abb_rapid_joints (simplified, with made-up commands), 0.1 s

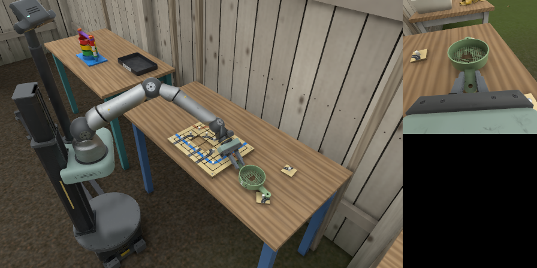R joints -11 64 -42 73 -31 29 -86, 726 -313 829, 27 -80 -54, -95 -32 0, 25. Torso joints 412. Base. Camera 294 -1168 1809, 21 74 -64, 96 -28 0
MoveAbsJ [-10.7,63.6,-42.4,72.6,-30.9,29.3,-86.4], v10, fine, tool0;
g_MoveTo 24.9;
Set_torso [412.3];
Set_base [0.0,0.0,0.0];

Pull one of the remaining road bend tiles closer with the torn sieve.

MoveAbsJ [-13.9,61.7,-45.2,79.8,-32.0,25.8,-84.0], v300, fine, tool0;
g_MoveTo 0.0;
Set_torso [411.4];
